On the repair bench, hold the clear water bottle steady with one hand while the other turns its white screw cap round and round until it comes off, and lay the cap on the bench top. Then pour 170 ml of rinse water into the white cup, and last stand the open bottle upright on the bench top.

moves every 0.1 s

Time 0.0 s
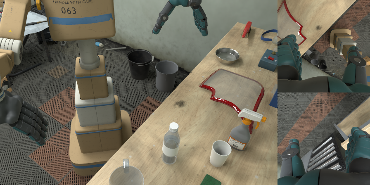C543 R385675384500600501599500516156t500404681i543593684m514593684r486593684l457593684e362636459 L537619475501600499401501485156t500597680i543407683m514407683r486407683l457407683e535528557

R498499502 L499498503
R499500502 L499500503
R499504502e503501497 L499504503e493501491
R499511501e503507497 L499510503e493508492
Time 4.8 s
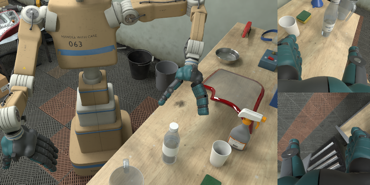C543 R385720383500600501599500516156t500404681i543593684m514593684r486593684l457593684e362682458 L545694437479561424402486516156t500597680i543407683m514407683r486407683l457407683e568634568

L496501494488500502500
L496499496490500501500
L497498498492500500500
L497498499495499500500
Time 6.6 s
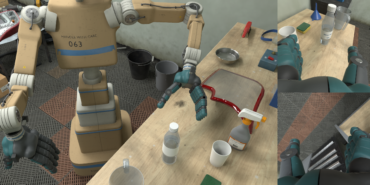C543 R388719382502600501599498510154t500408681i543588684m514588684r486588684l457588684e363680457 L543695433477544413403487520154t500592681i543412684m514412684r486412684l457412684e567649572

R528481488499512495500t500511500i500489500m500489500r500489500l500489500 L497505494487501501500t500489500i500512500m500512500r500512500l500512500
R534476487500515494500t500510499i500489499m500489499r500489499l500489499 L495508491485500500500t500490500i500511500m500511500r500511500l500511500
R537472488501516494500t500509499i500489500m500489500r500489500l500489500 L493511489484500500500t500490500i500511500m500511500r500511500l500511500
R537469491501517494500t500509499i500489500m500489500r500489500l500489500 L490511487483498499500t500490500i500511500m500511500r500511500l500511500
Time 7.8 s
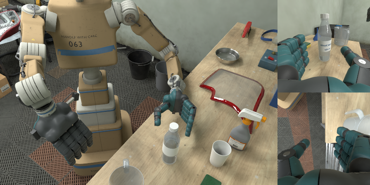C543 R437678376520598500577484438080t500442681i543548684m514548684r486548684l457548684e390636451 L534705420485500401401500515110t500569681i543434684m514434684r486434684l457434684e539707569

R528460518503517497500t500511500i500495500m500495500r500495500l500495500 Lt500498500i500501500m500501500r500501500l500501500
R526460519502517497500t500501500i500499500m500499500r500499500l500499500 Lt500502500i500499500m500499500r500499500l500499500
R524459520502517497500t500507499i500496499m500496499r500496499l500496499
R522461522503516496500t500502500i500498500m500498500r500498500l500498500
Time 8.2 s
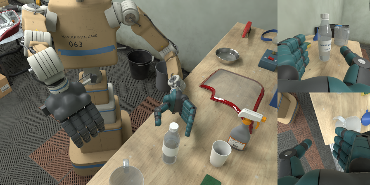C543 R449661382524597498557484419069t500448680i543544684m514544683r486544684l457544684e396625454 L534705420485500401401500515108t500568681i543434684m514434684r486434684l457434684e539707568

R522460523502516496500t500505500i500499500m500499500r500499500l500499500
R519462523502516497500t500503500i500499500m500499500r500499500l500499500
R515466521502514497500t500512498i500495499m500495499r500495499l500495499
R510475517501510497500t500502500i500501500m500501500r500501500l500501500
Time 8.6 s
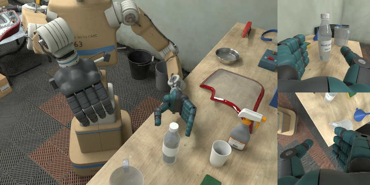C543 R458645390527596494537484408061t500454680i543541683m514541683r486541683l457541683e400619456 L534705420485500401401500515109t500569681i543434684m514434684r486434684l457434684e539707568

R505486512501506498500t500501500i500501500m500501500r500501500l500501500
R500494508501503499500
R498497505
hold
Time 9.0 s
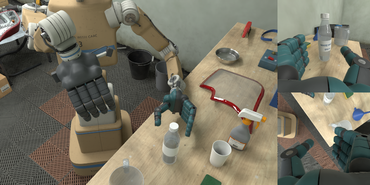C543 R460643392528596494532485407063t500454680i543543683m514543683r486543683l457543683e400619457 L534705420485500401401500515109t500569681i543434684m514434684r486434684l457434684e539707568

hold
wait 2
L498497500
hold
hold
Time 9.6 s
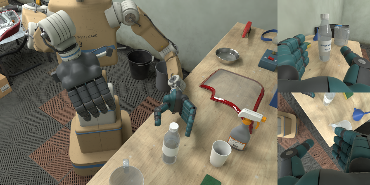C543 R460642392528596494533485407063t500454680i543543683m514543683r486543683l457543683e400618457 L534705420485500401401500515109t500569681i543434684m514434684r486434684l457434684e539707568

L498498500
hold
L498497501
L497498498t500496500i500504500m500504500r500504500l500504500
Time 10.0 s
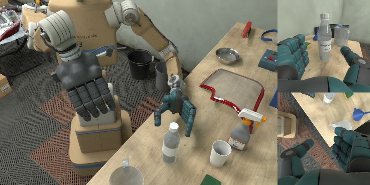C543 R460642392528596494533485407063t500454680i543543683m514543683r486543683l457543683e400618457 L534705419485500401401500515109t500569681i543434684m514434684r486434684l457434684e539707568

L496499492
L495501483i500504500m500504500r500504500l500504500
L493505473t500496500i500504500m500504500r500504500l500504500
L492506468t500496500i500504500m500504500r500504500l500504500
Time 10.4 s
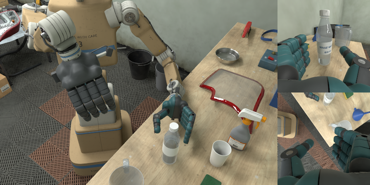C543 R460642391528596494533484407063t500454680i543543683m514543683r486543683l457543683e400618457 L532707410485500401401499515101t500565681i543438684m514438684r486438684l457438684e535712560

L493504470i500504500m500504500r500504500l500504500
L495502476t500496500i500504500m500504500r500504500l500504500
L496500482500499499500t500496500i500504500m500504500r500504500l500504500
L497498488t500496500i500504500m500504500r500504500l500504500
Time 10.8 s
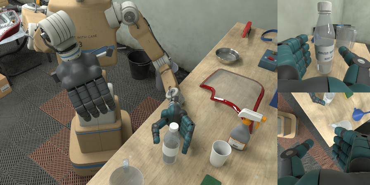C543 R460642391528596494533484407063t500454680i543543683m514543683r486543683l457543683e400619457 L530709399485500401401500515093t500562681i543443684m514443684r486443684l457443684e529715548

L497498493t500496500i500505500m500505500r500505500l500505500
L498498496t500496500i500505500m500505500r500505500l500505500
Lt500496500i500505500m500505500r500505500l500505500
Lt500496500i500505500m500505500r500505500l500505500
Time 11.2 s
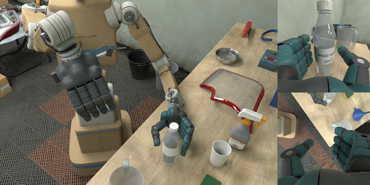C543 R460642391528596494533485407063t500454680i543543683m514543683r486543683l457543683e400619457 L529709397485500401401500515085t500558681i543448684m514448684r486448684l457448684e528715545

Lt500496500i500505500m500505500r500505500l500505500
Lt500496500i500505500m500505500r500505500l500505500
Lt500496500i500505500m500505500r500505500l500505500
Lt500496500i500505500m500505500r500505500l500505500
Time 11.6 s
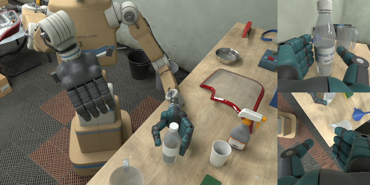C543 R460642391528596494533485407063t500454680i543543683m514543683r486543683l457543683e400619457 L529709397485500401401500515076t500555681i543453684m514453684r486453684l457453684e528715545

Lt500495500i500505500m500505500r500505500l500505500
Li500505500m500505500r500505500l500505500
Lt500495500i500505500m500505500r500505500l500505500
Lt500495500i500506500m500506500r500506500l500506500
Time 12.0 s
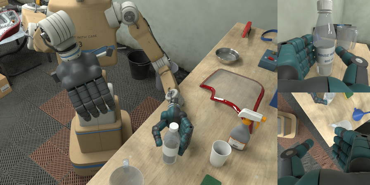C543 R460642391528596494533485407063t500454680i543543683m514543683r486543683l457543683e400618457 L530709397485500401401500515066t500551681i543459684m514459684r486459684l457459684e528715545

Lt500495500i500506500m500506500r500506500l500506500
Lt500495500i500506500m500506500r500501500l500500499
Lt500500499i500501500m500501500
Lt500489498i500505499m500505499r500505499l500505499
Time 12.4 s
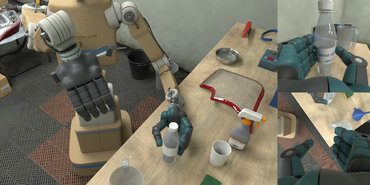C543 R460642391528596494533485407063t500454680i543543683m514543683r486543683l457543683e400619457 L530709397485500401401500515062t500549681i543461684m514461684r486461684l457461684e528715545

Lt500478496i500510498m500510498r500510498l500510498
Lt500470493i500514497m500514497r500514497l500514497
L499495502
L499491502t500471493i500514497m500514497r500514497l500514497
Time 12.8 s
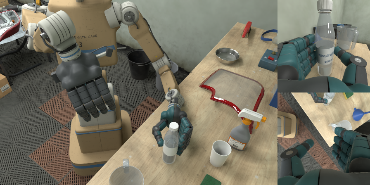C543 R460643391528596494533485407063t500454680i543543683m514543683r486543683l457543683e400619457 L530709398485500401401500515053t500543679i543465683m514465683r486465683l457465683e528715545

L498484501i500514497m500514497r500514497l500514497
L497476501
L498472501
L498471502
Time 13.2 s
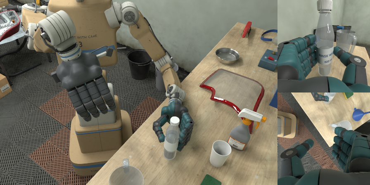C543 R460642391528596494533485407063t500454680i543543683m514543683r486543683l457543683e400619457 L530700397485500401401500515049t500542679i543467683m514467683r486467683l457467683e532713545

L498475501
L498481501
L498488501
hold
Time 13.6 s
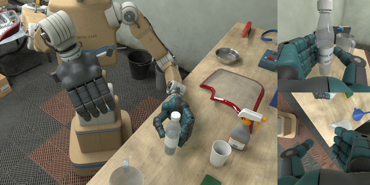C543 R460642391528596494533485407063t500454680i543543683m514543683r486543683l457543683e400619457 L530694397485500401401500515049t500542679i543467683m514467683r486467683l457467683e535711544

L498496502
hold
hold
hold
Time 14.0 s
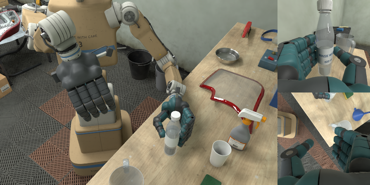C543 R460642391528596494533485407063t500454680i543543683m514543683r486543683l457543683e400619457 L530694398485500401401500515049t500542679i543467683m514467683r486467683l457467683e535711545

R497500505502508499500 L491496500500501499500
R497500505505518499500 L481495499499502498500
R497500504509528498500 L468492497498503496500
R497499504511536497500 L457492497498504493500
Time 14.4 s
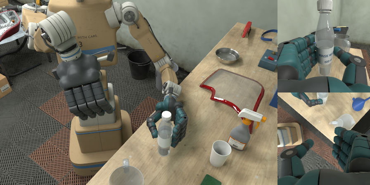C543 R460643392527596494508492401063t500454680i543543683m514543683r486543683l457543683e401618457 L522693396483499402402504517049t500542679i543467683m514467683r486467683l457467683e531713542

R496499504512543497500 L450492496499505492500
R496500505513548497500 L448493495500505491500
R498499505514550496500 L448493495500505491500
R498499504515551496500 L448494495500505492500
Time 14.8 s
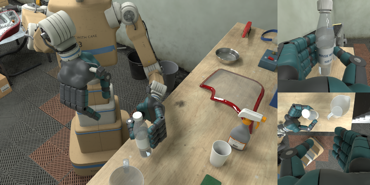C543 R460643391527596494434514427063t500454680i543543683m514543683r486543683l457543683e401619457 L498692393476502403405518524049t500542679i543467683m514467683r486467683l457467683e515720536

R498499504515551496500 L449491495500505493500
R497499505514550496500 L451489496500505494500
R497500505514550496500 L457487497499505495500
R497500504514549496500 L465487498499504497500
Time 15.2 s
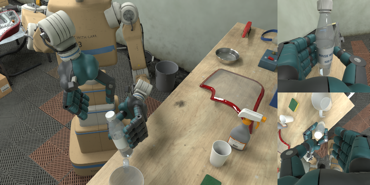C543 R459643392528596494404528498063t500454680i543543683m514543683r486543683l457543683e401619457 L478688391470503405408526530049t500542679i543467683m514467683r486467683l457467683e497724528

R498499504513544497500 L477491500500503498500
R498499504511538498500 L488493501500502499500
R498499505508529498500 L495495502
R498500505505520498500
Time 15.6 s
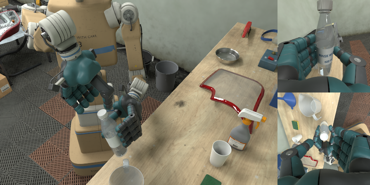C543 R460642392528596494418527550063t500454680i543543683m514543683r486543683l457543683e401618457 L473686391468504405409527531049t500542679i543467683m514467683r486467683l457467683e492724526

R497500504503510499500
hold
hold
hold
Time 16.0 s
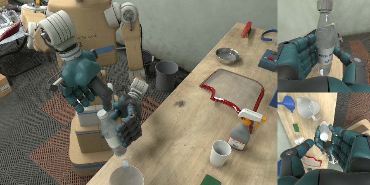C543 R460642392528596494421526555063t500454680i543543683m514543683r486543683l457543683e401618457 L473686391468504405409527532049t500542679i543467683m514467683r486467683l457467683e492724526

hold
hold
L499498501
hold
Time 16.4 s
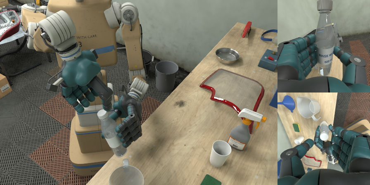C543 R460642392528596494421526555063t500454680i543543683m514543683r486543683l457543683e401618457 L473686391468504405409527532049t500542679i543467683m514467683r486467683l457467683e492724526

L499498501
hold
hold
hold
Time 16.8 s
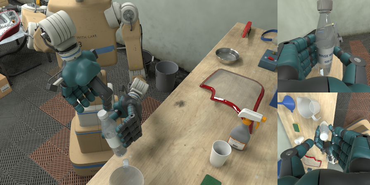C543 R460642392528596494421526555063t500454680i543543683m514543683r486543683l457543683e401618457 L474686391468504405409527532049t500542679i543467683m514467683r486467683l457467683e492724526

R498503503t500505500i500495500m500495500r500495500l500495500
R499507502
R501513502
R502516502t500505500i500495500m500495500r500495500l500495500
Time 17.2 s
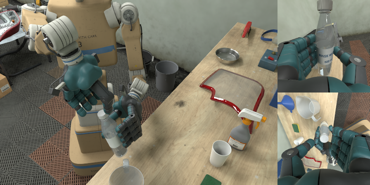C543 R461647391527596494421526555055t500457680i543538683m514538683r486538683l457538683e401620457 L474686391468504405409527532049t500542679i543467683m514467683r486467683l457467683e493724526

R502517502500500500500t500505500i500495500m500495500r500495500l500495500
R502515503t500505500i500495500m500495500r500495500l500495500
R501511503500500500500t500505500i500495500m500495500r500495500l500495500
R499507503t500505500i500495500m500495500r500495500l500495500
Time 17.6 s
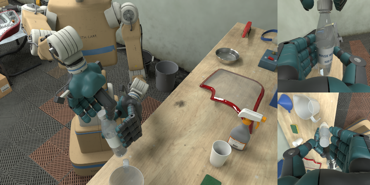C543 R463653390527596495421525555044t500462680i543532683m514532683r486532683l457532683e402624457 L474686391468504405409527532049t500542679i543467683m514467683r486467683l457467683e492724526

R498503504t500505500i500495500m500495500r500495500l500495500
Rt500505500i500495500m500495500r500495500l500495500
Rt500505500i500495500m500495500r500495500l500495500
Rt500505500i500495500m500495500r500495500l500495500
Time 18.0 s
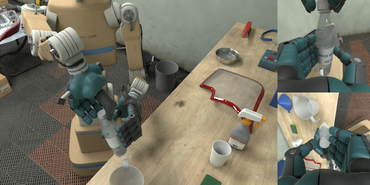C543 R463654390527596495421526555034t500467680i543527683m514527683r486527683l457527683e402625457 L474686391468504405409527532049t500542679i543467683m514467683r486467683l457467683e492724526

Rt500505500i500495500m500495500r500495500l500495500
Rt500505500i500495500m500495500r500501500l500495500
Rt500505500i500495500m500495500r500502500l500495500
R497499504t500505500i500495500m500495500l500495500
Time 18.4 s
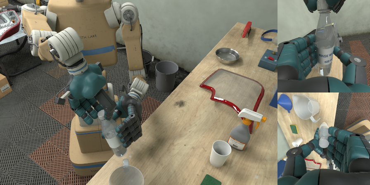C543 R463654390527596495421525555026t500471680i543524684m514524684r486524684l457524684e402625457 L474686391468504405409527532049t500542679i543467683m514467683r486467683l457467683e493724526

Rt500499500i500495500m500495500l500495500 L498498502499500499500
Rt500499500i500494500m500494500l500494500
hold
Ri500494500m500494500l500494500
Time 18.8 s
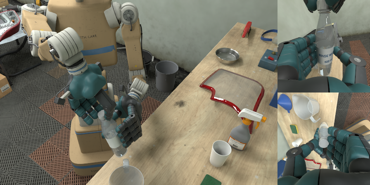C543 R463654390527596495421525555026t500470681i543522684m514522684r486522684l457522684e402625457 L474686391468504405409527532049t500542679i543467683m514467683r486467683l457467683e492724526

Ri500493499m500493499l500493499
hold
Ri500493499m500493499l500493499
hold
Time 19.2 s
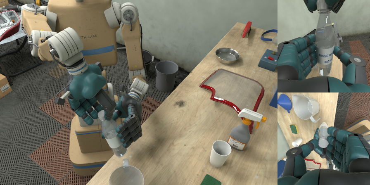C543 R463654390527596495420525555026t500469681i543521684m514521684r486521684l457521684e402625457 L474687391468504405409526532049t500542679i543467683m514467683r486467683l457467683e492724526

Rm500498499
hold
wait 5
Rt500508498i500496499m500496499r500496499l500496499
Rt500518494i500491497m500491497r500491497l500491497
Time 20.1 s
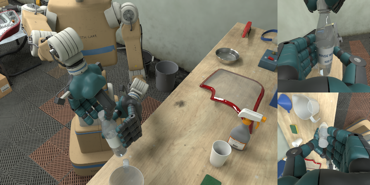C543 R463654390527596495420525555025t500470681i543521684m514521684r486521684l457521684e402625457 L474686391468504405409526532049t500542679i543467683m514467683r486467683l457467683e492724526

Rt500528489i500487495m500487495r500487495l500487495
Rt500528488i500486495m500486495r500486495l500486495
R498499504498495500500
R498498504496488500500r500486495
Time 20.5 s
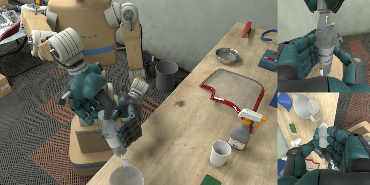C543 R463654391527596495417526550022t500472680i543520684m514520684r486520684l457520684e402625457 L474686391468504405409527532049t500542679i543467683m514467683r486467683l457467683e492724526

R498498503493477501500t500526489m500486495
R498498503490466501500
R498498504487457502500
R497498504486452502500
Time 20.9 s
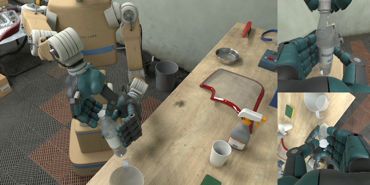C543 R463654390527596495404527507021t500473679i543520684m514520684r486520684l457520684e402625457 L474686391469503405409527530048t500542679i543468683m514468683r486468683l457468683e491724526

R498498504485448503500
R498498504484447503500 L498498501
R498498504484447502500
R497498504485447502500
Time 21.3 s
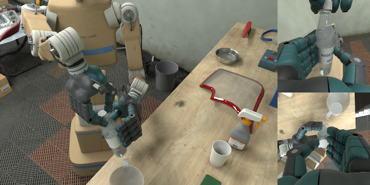C543 R463654390527596494428516432021t500472679i543520684m514520684r486520684l457520684e402625457 L474686391469503405409527531048t500541679i543468683m514468683r486468683l457468683e492724526

R497498504485448503500
R497498504485448503500
R497498505486448503500
R497498505486449503500
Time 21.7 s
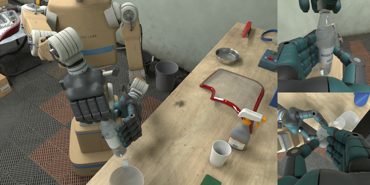C543 R463654390527596495499495400021t500472679i543520684m514520684r486520684l457520684e402625457 L474686391468503405409527531048t500541679i543468683m514468683r486468683l457468683e492724526

R497498504485449503500
R497498504485449503500
R497498504486449503500
R497498504486449503500
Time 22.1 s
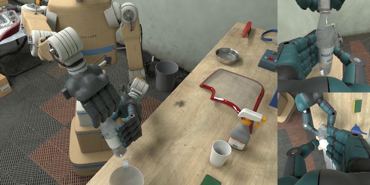C543 R463653390527596495576475439021t500472679i543520684m514520684r486520684l457520684e402625457 L474686391468503405409527531048t500541679i543468683m514468683r486468683l457468683e492724526

R497498504485449503500
R497498504485449503500
R497498504485449503500
R497498504485449503500
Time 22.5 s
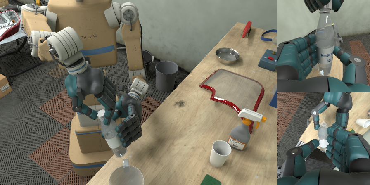C543 R463653390527596495595474516021t500472679i543520684m514520684r486520684l457520684e402626456 L474686391468503405409527531048t500541679i543468683m514468683r486468683l457468683e492724526

R497498504485449503500
R498498504485449503500
R498498504485449503500
R498498504485449504500
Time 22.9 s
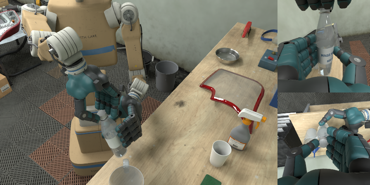C543 R463653390527596495555489583021t500472679i543520684m514520684r486520684l457520684e402626456 L474686391468503405409527531048t500541679i543468683m514468683r486468683l457468683e492724526

R497497504485449503500
R497498504485449503500
R497498503486453503500
R498498504488459502500
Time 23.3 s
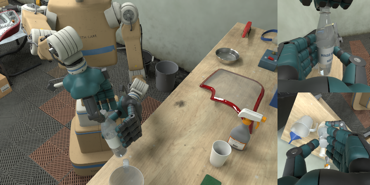C543 R463653390527596495484510598021t500472679i543520684m514520684r486520684l457520684e402624457 L474687391468503405409527531048t500541679i543468683m514468683r486468683l457468683e492724526

R497498505491469502500
R496496504493478501500
R496495504496487501500
Lt500476494
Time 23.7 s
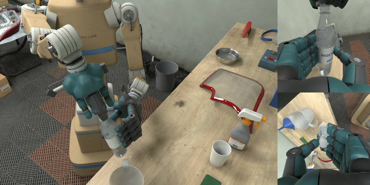C543 R462651390527596495456517588021t500472679i543520684m514520684r486520684l457520684e402623457 L474686391468503405409527531048t500541679i543468683m514468683r486468683l457468683e492724526

Rt500525490m500485494r500486494
Rt500522492i500488496m500487495r500487495l500488496
R497500505500500499500t500517495i500491497m500489496r500489496l500491497
hold
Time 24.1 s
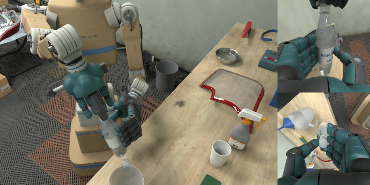C543 R462651390527596495456517588022t500472679i543520684m514520684r486520684l457520684e402623457 L474686391468503405409527532048t500541679i543468683m514468683r486468683l457468683e492724526

R497498504 L498498501
R496494504 L499501501
R495492505 L501504501
R495493506 L504505503499500502500
